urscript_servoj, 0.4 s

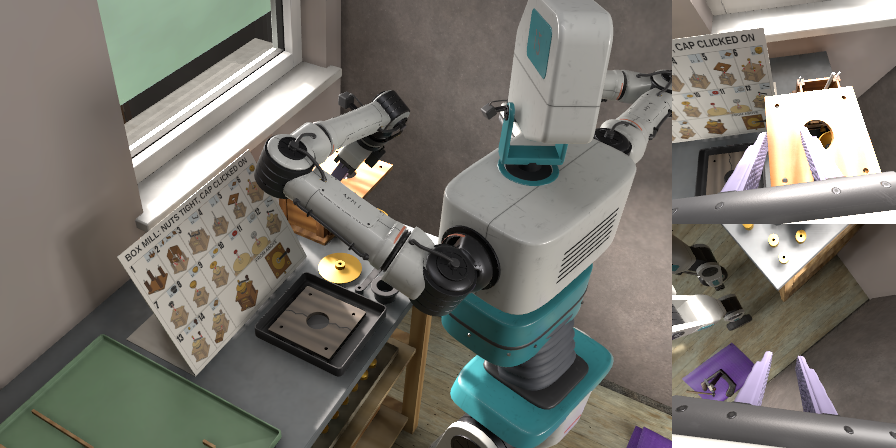R joints 92 88 -86 134 -86 94 -9, 301 -350 168, 0 0 -100, 82 -57 0, 39. L joints 112 18 -100 107 -100 87 105, 494 47 251, 48 10 -87, 26 -97 3, 52. Torso joints 377. Base. Camera -422 928 1215, 55 -53 -65, -69 -72 0
servoj([1.6064, 1.5423, -1.5064, 2.3436, -1.5021, 1.6445, -0.1550]) # right
rq_move(177) # right
servoj([1.9626, 0.3073, -1.7409, 1.8701, -1.7393, 1.5125, 1.8307]) # left
rq_move(152) # left
set_torso([0.377])
set_base([0.000, 0.000, 0.0000])

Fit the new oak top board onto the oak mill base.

servoj([1.6069, 1.5440, -1.5059, 2.3433, -1.5016, 1.6444, -0.1567]) # right
servoj([1.9207, 0.2327, -1.7521, 1.6379, -1.7706, 1.4665, 1.6864]) # left
rq_move(171) # left
set_base([0.000, 0.000, -0.0002])
